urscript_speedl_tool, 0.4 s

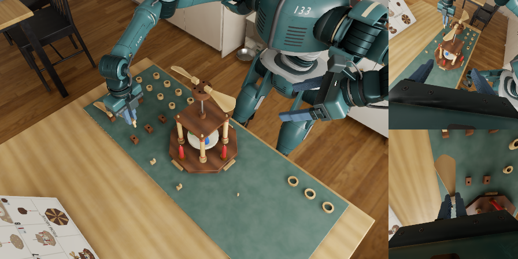R -236 701 589, 0 100 -1, 61 1 79, 11. L 204 496 454, -69 62 38, 47 -1 88, 90. Base. Camera 833, -4 79 61, 100 5 0

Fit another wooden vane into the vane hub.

speedl(in_tool([-0.103, 0.058, -0.213, 0.00, 0.02, -0.67]), a=5) # right
rq_move(255) # right
speedl(in_tool([0.000, 0.000, 0.000, 0.00, 0.00, 0.00]), a=5) # left
rq_move(46) # left
set_base([0.000, 0.000, 0.000])
